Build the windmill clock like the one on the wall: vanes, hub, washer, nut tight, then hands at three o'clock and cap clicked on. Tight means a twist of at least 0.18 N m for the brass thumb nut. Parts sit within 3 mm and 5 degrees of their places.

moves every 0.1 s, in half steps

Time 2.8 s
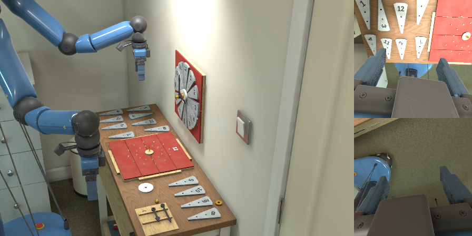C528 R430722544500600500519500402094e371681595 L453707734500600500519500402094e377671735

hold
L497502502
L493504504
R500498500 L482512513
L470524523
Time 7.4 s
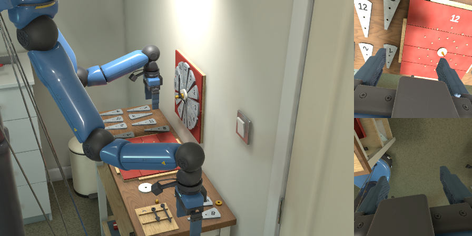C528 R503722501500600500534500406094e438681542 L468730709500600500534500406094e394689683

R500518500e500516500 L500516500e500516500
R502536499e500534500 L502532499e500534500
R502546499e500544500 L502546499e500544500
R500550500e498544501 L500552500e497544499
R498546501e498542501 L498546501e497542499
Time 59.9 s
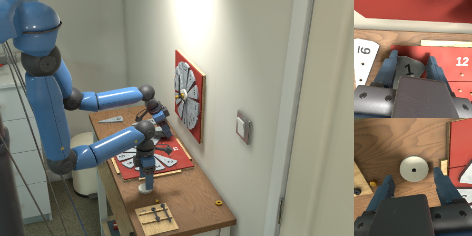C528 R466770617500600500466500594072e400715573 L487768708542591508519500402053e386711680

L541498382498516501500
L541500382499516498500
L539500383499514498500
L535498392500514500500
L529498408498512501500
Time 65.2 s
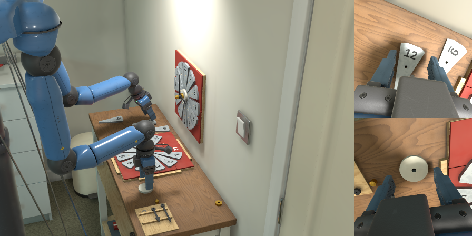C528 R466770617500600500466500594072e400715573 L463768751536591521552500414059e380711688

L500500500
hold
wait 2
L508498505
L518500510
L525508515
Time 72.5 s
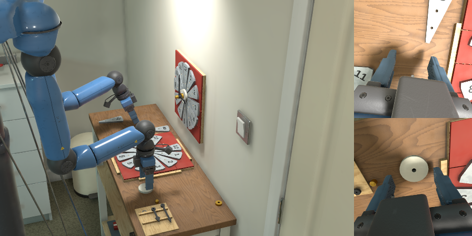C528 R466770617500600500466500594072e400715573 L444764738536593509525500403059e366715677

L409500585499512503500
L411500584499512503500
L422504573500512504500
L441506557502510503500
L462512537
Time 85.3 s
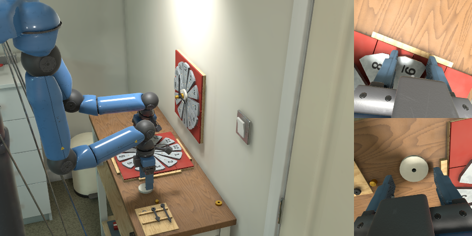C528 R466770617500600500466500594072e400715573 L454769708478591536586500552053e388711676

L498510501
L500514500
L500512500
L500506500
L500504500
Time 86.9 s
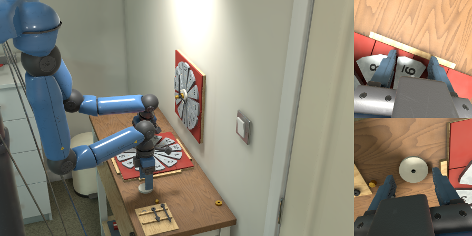C528 R466771618500600500466500594068e400715573 L454771709478591536586500551059e388711676

R496526500 L500472504497508499500
R498534501 L499468510496518498500
R498528501 L499478522493534497500
R500518500 L499492533488552496500
R500508500 L498498543484568496500
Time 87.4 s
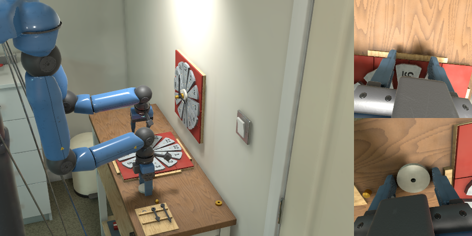C528 R465778618500600500466500594067e400715573 L454765714493594534598500521059e381712676

R500502500502500499479 L498500548480576498500
L499500549480580502500
L500500551481582504500
L500500551481584507500
L499500549483582510500
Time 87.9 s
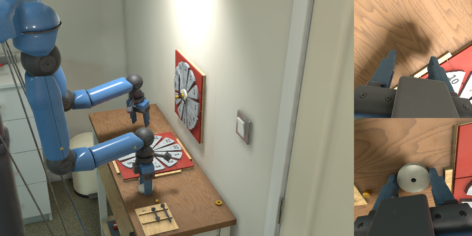C528 R465778618500600500466500594058e399715573 L453765727508598515588500453059e378713681

R498502501500500500500 L499500549487582513500
L500498547488578514500
L499498540489566513500
L498500532495552510500
R500502500500500500490 L500500519497532507500
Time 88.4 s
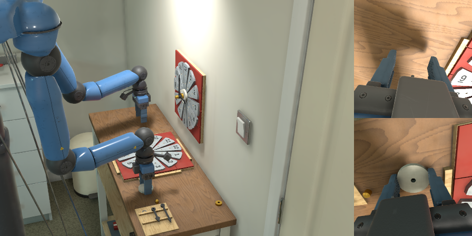C528 R465778618500600500466500594053e399715573 L453765739501600500538500407059e387709692

R500502500 L501498509499516503500
R500496500 L499498503501506502500
R500486500
R500464504
R500444512
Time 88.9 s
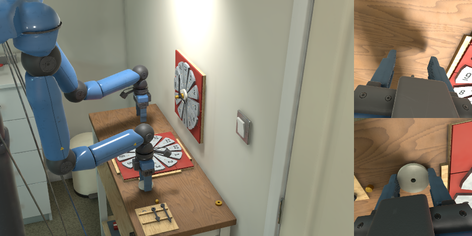C528 R465772618500600500466500594053e399715573 L453765740500600500534500406059e388708693

R499432533
R500434558
R502454588
R502474611
R502488623
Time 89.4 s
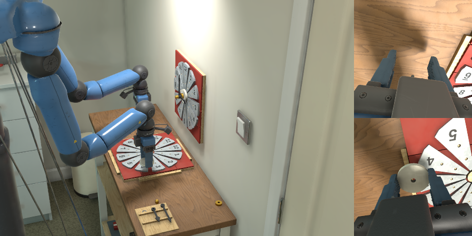C528 R466760641500600499466501594053e409713583 L453765740500600500534500406059e388708693

R502496627
R501500626
R500500617
R501500598
R501502572
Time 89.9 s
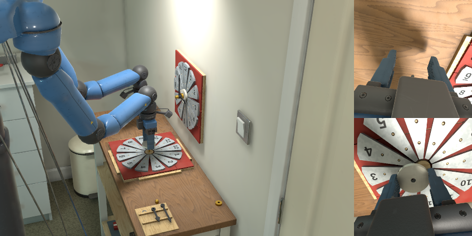C528 R466760672500600499466501594053e420705605 L453765740500600500534500406059e388708693

R500506539
R500508516
hold
hold
hold
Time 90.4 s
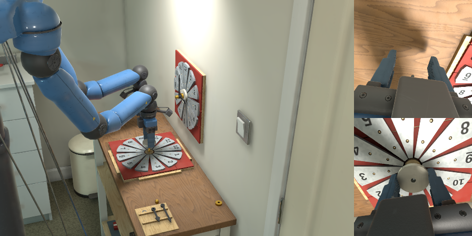C528 R466761675500600500466500594053e421702609 L453765740500600500534500406059e388708693

L500500500
hold
hold
R500504500
R500508500
R499512498
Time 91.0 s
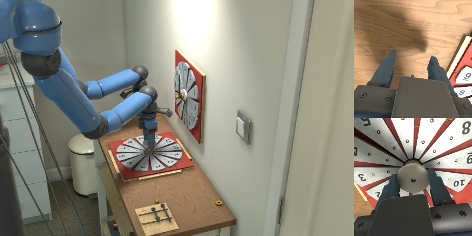C528 R466762675500600500466500594053e421702609 L453765740500600500534500406059e388708693

R497518499
R498522501
R500520500
R500512500
R500508500
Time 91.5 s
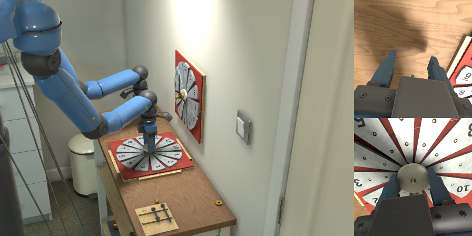C528 R466767675500600500466500594053e421702609 L453765740500600500534500406059e388708693

hold
hold
hold
hold
R500508500
R499516498
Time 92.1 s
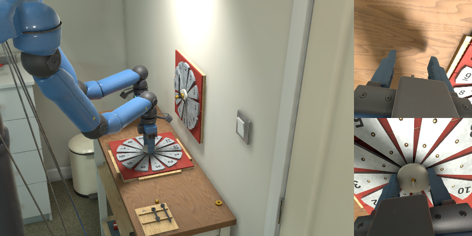C528 R466769675500600500466500594053e422702609 L453765740500600500534500406059e388708693

R499516498
R500516500
R501510502
hold
hold
R499502498500500500514
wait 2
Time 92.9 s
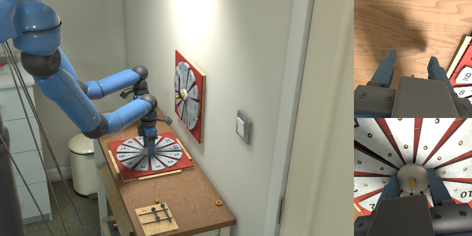C528 R466771675500600500466500594052e422702609 L453765740500600500534500406059e388708693

hold
hold
hold
R500498500
R500490500
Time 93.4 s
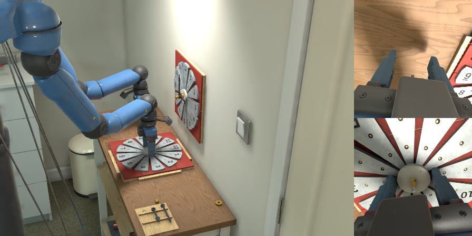C528 R466771675500600500466500594067e422702609 L453765740500600500534500406059e388708693

R500472500500500500463
R500452500
R499442498
R499446494500502500500
R500462477500512500500
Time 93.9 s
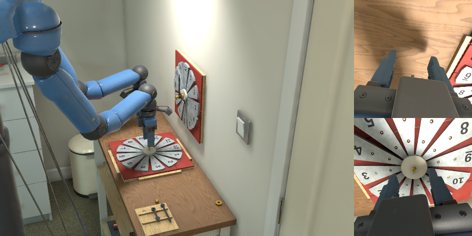C528 R466758674501600500468500595048e421703608 L453765740500600500534500406059e388708693

R500482453500524500500
R501494427500536500500
R499500402500548500500
R498500384500556500500
R499500379498558501500
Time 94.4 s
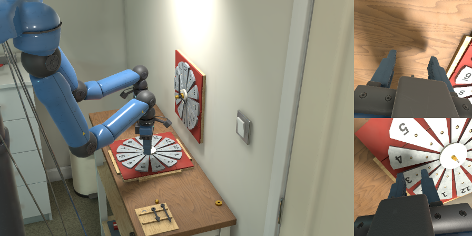C528 R466757649501600501510499599030e414711592 L453765740500600500534500406059e388708693

R499500379498560501500
R499502379500560500500
R498502377500560500500
R499500379498560501500
R501502378498560501500
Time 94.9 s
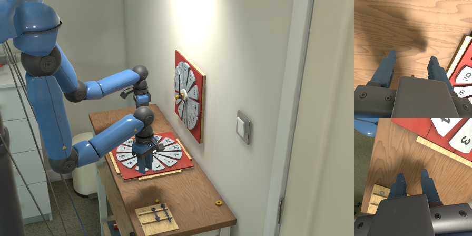C528 R466757616500600501563499578030e401715574 L453765740500600500534500406059e388708693

R501502378498560501500
R500510381498558501500
R501526390497554499500
R500540411497544499500
R499550437499532498500
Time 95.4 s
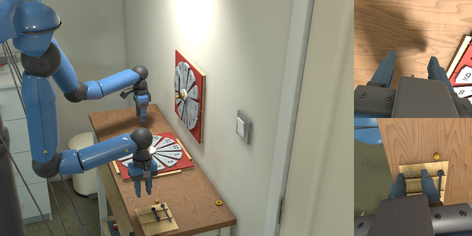C528 R465763587500600501592500539030e389715568 L453765740500600500534500406059e388708693

R502544464499518498500
R502528485
R501514495498502501500
R500506500
R500502500
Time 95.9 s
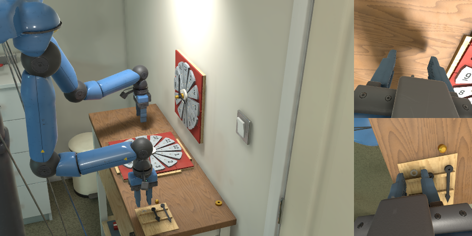C528 R466769584500600500594500533030e387715568 L453765740500600500534500406059e388708693

hold
hold
hold
R499506503500500500494
R499516503
R500526500
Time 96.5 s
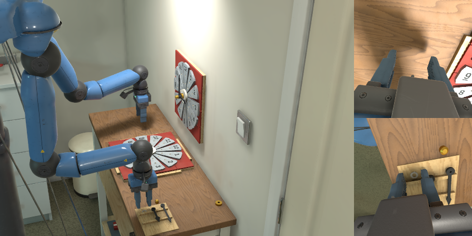C528 R466771584500600500594500533030e387715568 L453765740500600500534500406059e388708693

R500534500
R500530500
R500518500
R500508500
R500504500500500500484
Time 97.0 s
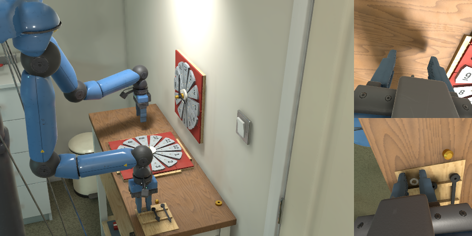C528 R466776584500600500594500533017e387715568 L453765740500600500534500406059e388708693

hold
hold
hold
hold
R500498500
R498490501
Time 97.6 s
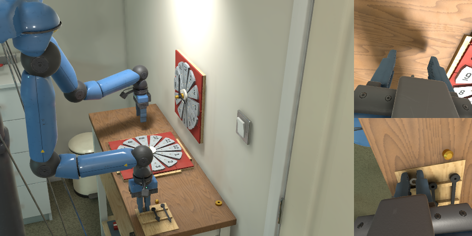C528 R466776584500600500594500533014e388715568 L453765740500600500534500406059e388708693

R499466503
R501446509
R499438529
R499438552
R500454582
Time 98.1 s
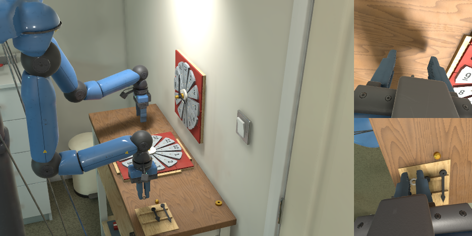C528 R465763591500600500594500533014e390715568 L453765740500600500534500406059e388708693

R502476604
R499490615
R500498619
R499500622
R501500621
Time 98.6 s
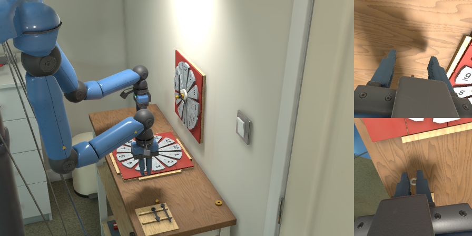C528 R465760618500600499594500533014e402715575 L453765740500600500534500406059e388708693

R501500621
R501500621
R501500621
R501500621
R501500618
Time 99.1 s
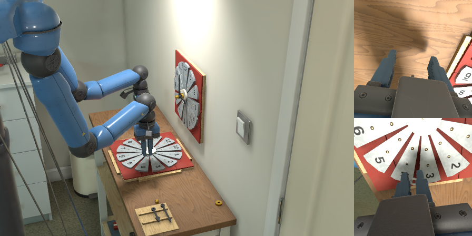C528 R465760655500600499594500533014e415710594 L453765740500600500534500406059e388708693

R500500612
R501500591
R502502564
R500506535
R501506513
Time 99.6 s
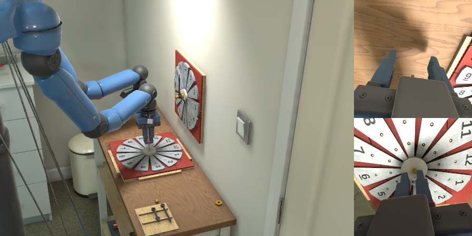C528 R465760677500600499594500533014e422702610 L453765740500600500534500406059e388708693

R501506502
R500502500
hold
hold
R500502500
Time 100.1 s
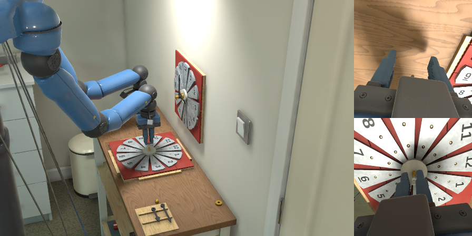C528 R465761677500600500594500533014e422702610 L453765740500600500534500406059e388708693

R500506500
R500512500
R500518500
R500520500
R500518500
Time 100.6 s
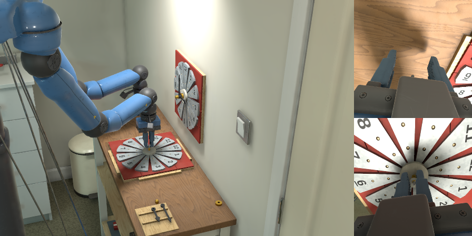C528 R465766677500600500594500533014e422701611 L453765740500600500534500406059e388708693

R500514500
R500508500
hold
R500500500
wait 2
R500504500
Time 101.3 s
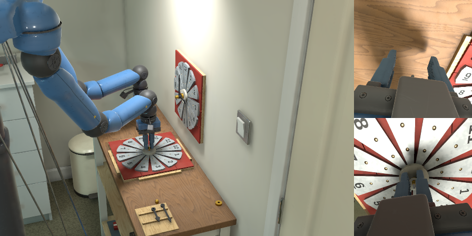C528 R465767677500600500594500533014e422701611 L453765740500600500534500406059e388708693

R500508500
R500508500
R500508500
hold
R500502500
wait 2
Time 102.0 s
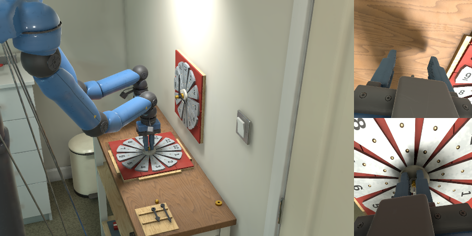C528 R465769677500600500594500533014e422701611 L453765740500600500534500406059e388708693

R500502500500500500510
R500502500500500500509
hold
hold
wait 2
R500496500
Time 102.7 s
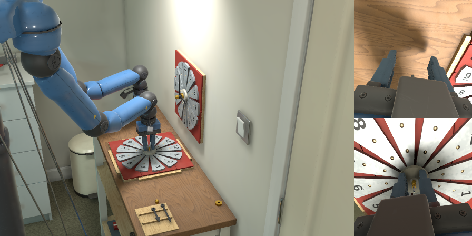C528 R465769677500600500594500533023e422701611 L453765740500600500534500406059e388708693

R499488498
R500474500500500500520
R500458500
R502456499
R502472496
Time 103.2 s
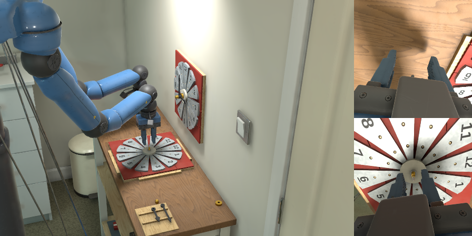C528 R465761677500600500594500533031e422702610 L453765740500600500534500406059e388708693

R512488486503508501500
R527496467503518501500
R545500447505528501500
R563500427510540501500
R576500412512548500500
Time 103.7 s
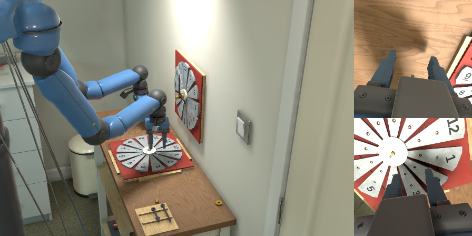C528 R477760664500600506600500508043e423705602 L453765740500600500534500406059e388708693

R579500406512550500500
R579500406512552500500
R580500408511552498500
R580498408510552497500
R580498408509552495500
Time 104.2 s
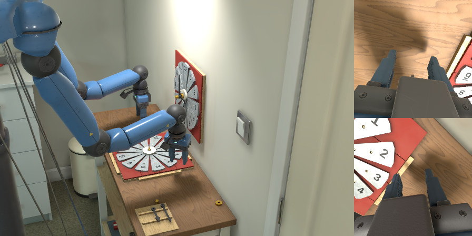C528 R500760637507598516591500458043e427708589 L453765740500600500534500406059e388708693

R581500406510552494500
R580500405509552492500
R580500405506552491500
R580500408506552491500
R578502409506550491500
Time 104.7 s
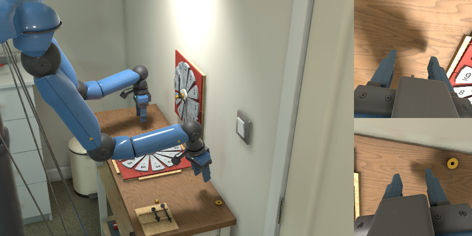C528 R522760611522596517560501420043e432707581 L453765740500600500534500406059e388708693

R576504412505548490500
R563516427504540491500
R546536449502530492500
R528540469500518496500
R511530487499508498500
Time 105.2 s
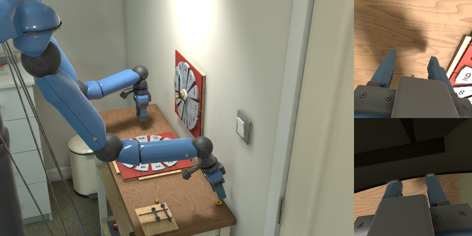C528 R536767596532594512534500406043e438704577 L453765740500600500534500406059e388708693

R503514498
R498506501
hold
hold
hold
R500506500500500500490
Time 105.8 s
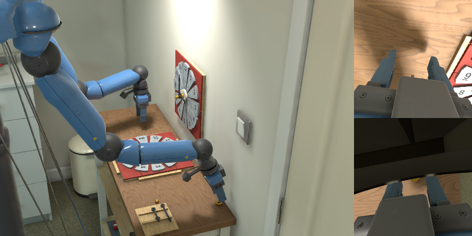C528 R536769596532594511534500406043e438704577 L453765740500600500534500406059e388708693

R501514502
R501526502
R500534500
R499530498
R499518498
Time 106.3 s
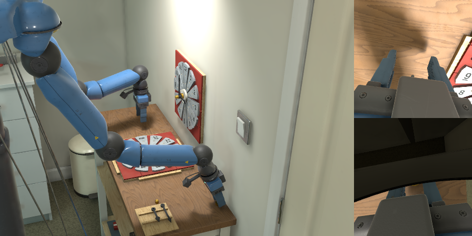C528 R536776596532594511534500406033e440703577 L453765740500600500534500406059e388708693

R500508500
R500502500500500500480
hold
hold
hold
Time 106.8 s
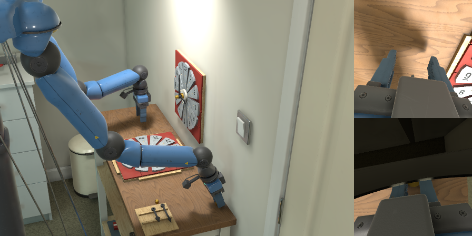C528 R536777596532594511533500406025e440703577 L453765740500600500534500406059e388708693

R500500500
R498496501
R498486504
R491464512
R478444525
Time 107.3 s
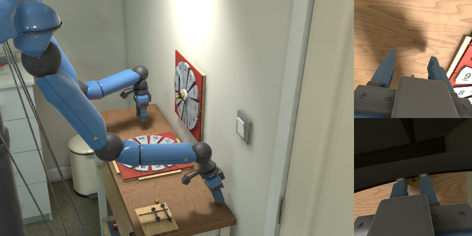C528 R535773597532594511533500406024e438704577 L453765740500600500534500406059e388708693

R456434547
R439434569
R427452584
R420472592
R418488596
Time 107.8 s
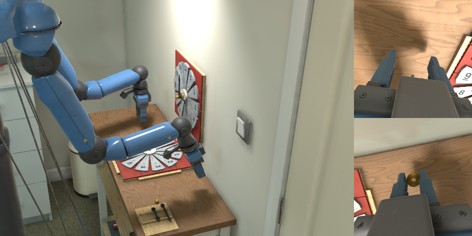C528 R516758619533594511533500406024e425710581 L453765740500600500534500406059e388708693

R418498596
R419500594
R419500594
R419500594
R419500594
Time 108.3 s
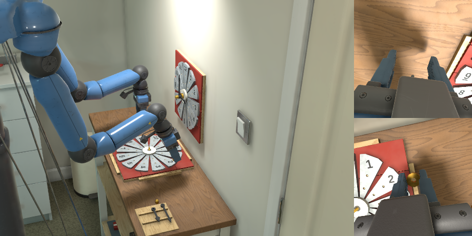C528 R495758643533594511533499406024e415712586 L453765740500600500534500406059e388708693

R419500594
R421500594
R422500591
R423500586
R437500570
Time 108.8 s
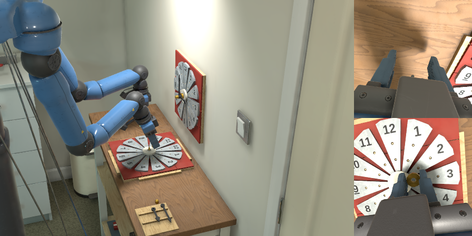C528 R471758670533594511533499406024e411711594 L453765740500600500534500406059e388708693

R454502551
R475504529
R490508511
R499506503
hold
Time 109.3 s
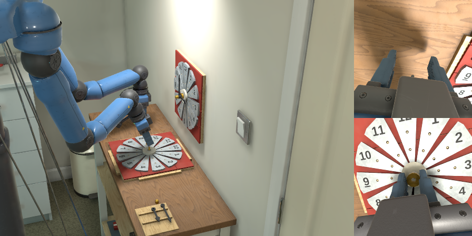C528 R467760676532594511533500406024e410709598 L453765740500600500534500406059e388708693

hold
hold
R500502500
R500506500
R500512500
R500518500
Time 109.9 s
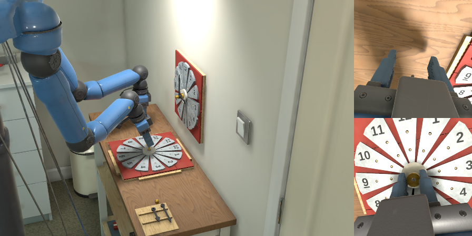C528 R467761676532594511533500406024e410709598 L453765740500600500534500406059e388708693

R500520500
R500518500
R500514500
R499508498
hold
